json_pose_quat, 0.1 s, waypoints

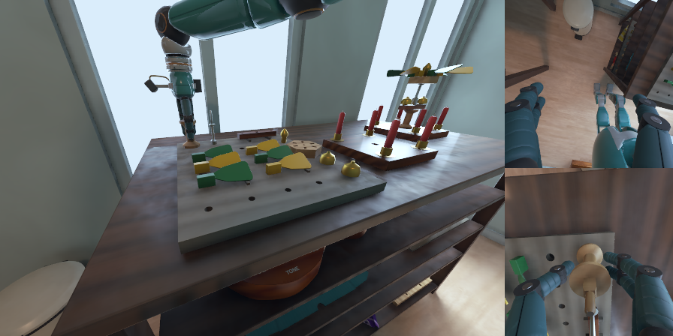R 665 -180 62, 0 0 -100, 97 -23 -1, 43, tips 0 -30 145, 12 29 147, -12 30 146. L 472 243 299, 0 0 -100, 0 -100 0, 126, tips 0 75 145, 12 -74 147, -12 -74 147. Base. Head -35 25. Camera 175 -53 170, 74 -52 -42, -57 -82 0
{"right": {"position": [0.665, -0.180, 0.062], "rotation": [0.003, -0.783, -0.622, 0.001], "gripper": 0.043, "thumb": [0.000, -0.030, 0.145], "index": [0.012, 0.029, 0.147], "middle": [-0.012, 0.030, 0.146]}, "left": {"position": [0.472, 0.243, 0.299], "rotation": [0.000, 1.000, 0.000, -0.002], "gripper": 0.126, "thumb": [0.000, 0.075, 0.145], "index": [0.012, -0.074, 0.147], "middle": [-0.012, -0.074, 0.147]}, "base": [0.000, 0.000, 0.000], "head": [-0.611, 0.437]}

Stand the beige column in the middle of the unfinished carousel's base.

{"right": {"gripper": 0.031, "thumb": [0.000, -0.023, 0.145], "index": [0.012, 0.021, 0.147], "middle": [-0.012, 0.024, 0.146]}, "left": {"rotation": [0.000, 1.000, 0.001, 0.000]}, "head": [-0.609, 0.437]}
